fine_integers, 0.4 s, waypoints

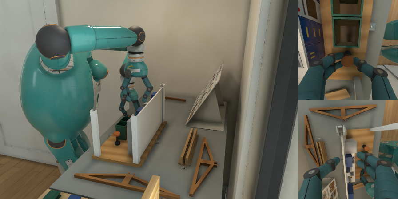R 323 -354 243, 0 0 -100, -91 41 0, 40, tips 0 -29 145, 12 28 146, -12 28 146. L 301 -116 57, 2 -2 -100, -90 42 -3, 21, tips 0 19 145, 12 -19 146, -12 -19 146. Base. Camera 275 -1276 584, 10 93 -35, 99 -11 -1
32329,-35360,24322,-17035,26380,58,3965,0,-2897,14545,1152,2793,14643,-1151,2765,14622,30062,-11567,5714,-16813,26458,-525,2093,0,1907,14531,1152,-1927,14599,-1152,-1866,14613,0,0,0

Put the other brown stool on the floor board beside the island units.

32277,-35355,24322,-17028,26358,196,3989,0,-2932,14567,1151,2890,14641,-1151,2775,14616,30036,-11577,5739,-16813,26466,-519,2915,0,2411,14533,1152,-2395,14620,-1152,-2330,14629,-20,-30,0
